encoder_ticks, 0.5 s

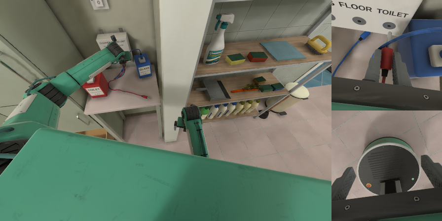R joints 1 -8 -24 109 -7 -112 22, 420 -55 880, 0 0 -100, 0 -100 0, 110. L joints 56 46 -58 79 -147 61 53, 797 430 1057, 66 22 -72, 31 -95 0, 18. Torso joints 801. Base. Camera 122 15 1576, 51 9 -85, 18 -98 0
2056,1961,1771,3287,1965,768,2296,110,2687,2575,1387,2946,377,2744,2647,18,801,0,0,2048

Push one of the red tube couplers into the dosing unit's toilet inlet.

2056,1961,1771,3286,1966,768,2296,110,2685,2546,1384,2885,366,2713,2641,0,801,0,0,2048
